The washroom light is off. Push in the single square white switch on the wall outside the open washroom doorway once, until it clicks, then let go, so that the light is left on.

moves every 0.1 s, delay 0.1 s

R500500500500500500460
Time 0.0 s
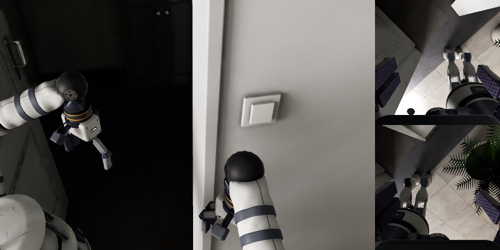C544 R523691358500600500581500441120e529662297 L434691422500600500581500441120e374663408

R502497502504498499460
R504493506511495497460e506506489
R507487510517493496500e509509486
R510483513519493496460e510511487
R512481515520493496460e511513490
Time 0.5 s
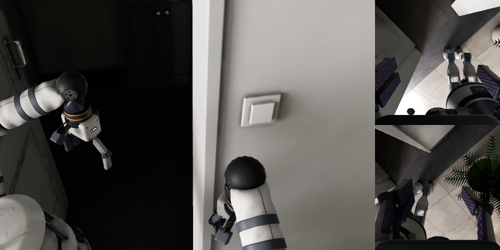C544 R526687361504598519586507449080e531665293 L434691421500600500581500441120e374663408

R512481515520493496460e513515494
R512481515519493495460e513516494
R512480515519493495460e512515495
R511480515519492495460e511515494
R511480515519492496464e510515493
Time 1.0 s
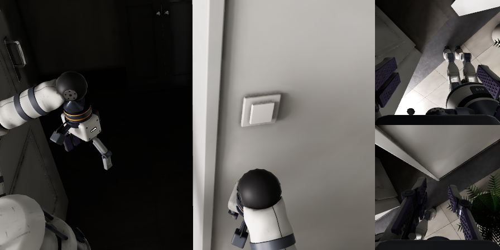C544 R531678368507588547591514462033e536671291 L434691421500600500581500441120e374663408

R512480515519493496500e510516494
R512480514519493496500e510517495
R512480514520493495500
R511480515520493495500
R511480515520493495500
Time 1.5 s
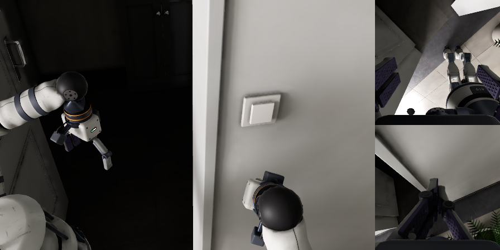C544 R538667376504565576597516480000e541679287 L434691422500600500581500441120e374663408

R511479514519492496500
R511480514519492496500
R511479514520493496500
R511480514520493496500
R511479514520493495500
